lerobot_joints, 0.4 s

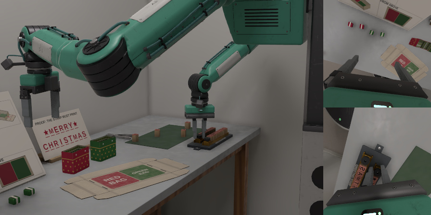R joints 23 65 -74 109 46 -58 -63, 350 -373 41, 0 0 -100, 90 44 0, 22. L joints 41 42 -46 94 56 -98 36, 593 303 234, 0 0 -100, 0 -100 0, 110. Torso joints 829. Base. Camera -117 1284 486, 35 -92 -19, -94 -35 -1
{"right_j1.pos": 23.4, "right_j2.pos": 65.5, "right_j3.pos": -73.8, "right_j4.pos": 109.0, "right_j5.pos": 45.9, "right_j6.pos": -57.8, "right_j7.pos": -63.3, "right_grip.pos": 20, "left_j1.pos": 41.2, "left_j2.pos": 41.9, "left_j3.pos": -45.7, "left_j4.pos": 94.4, "left_j5.pos": 56.1, "left_j6.pos": -98.1, "left_j7.pos": 36.0, "left_grip.pos": 100, "t1.pos": 828.9, "forward.pos": 0.0, "left.pos": 0.0, "turn_left.pos": 0.0}

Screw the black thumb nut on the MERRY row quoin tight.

{"right_j1.pos": 16.9, "right_j2.pos": 64.0, "right_j3.pos": -64.8, "right_j4.pos": 108.4, "right_j5.pos": 45.5, "right_j6.pos": -60.4, "right_j7.pos": -19.4, "right_grip.pos": 14, "left_j1.pos": 41.1, "left_j2.pos": 41.9, "left_j3.pos": -45.7, "left_j4.pos": 94.4, "left_j5.pos": 56.1, "left_j6.pos": -98.1, "left_j7.pos": 36.0, "left_grip.pos": 100, "t1.pos": 828.9, "forward.pos": 0.0, "left.pos": 0.0, "turn_left.pos": 0.0}
